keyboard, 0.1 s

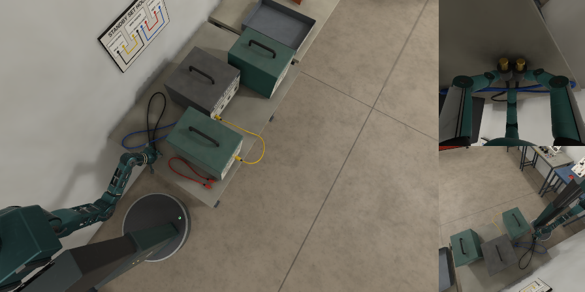R -440 1269 356, -11 83 55, -94 -27 23, 40, tips 0 -32 152, 29 17 152, -17 10 148. Base. Camera 2102, -3 96 29, 100 3 0

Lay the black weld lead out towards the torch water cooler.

> d10 s10 k1 q4 x17 middle -1 0 1
